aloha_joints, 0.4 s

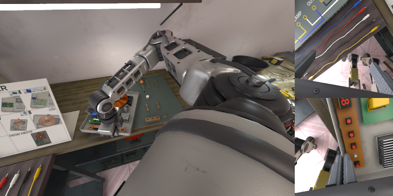R joints 93 41 -116 123 78 -68 -130, 336 -142 850, -1 1 -100, 55 -84 -1, 3. L joints -29 129 34 107 122 -80 35, 403 295 1081, 0 0 -100, 0 -100 0, 110. Torso joints 413. Base. Head -52 45. Camera 91 -64 1289, 44 -56 -71, -79 -62 0
[-0.510, 2.253, 0.602, 1.866, 2.131, -1.391, 0.614, 1.00, 1.617, 0.721, -2.032, 2.140, 1.364, -1.187, -2.274, 0.02, 0.413, 0.000, 0.000, 0.000, -0.908, 0.785]

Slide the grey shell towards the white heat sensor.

[-0.508, 2.251, 0.600, 1.869, 2.129, -1.391, 0.615, 1.00, 1.633, 0.743, -2.034, 2.168, 1.364, -1.199, -2.289, 0.03, 0.414, 0.000, 0.000, 0.000, -0.907, 0.785]
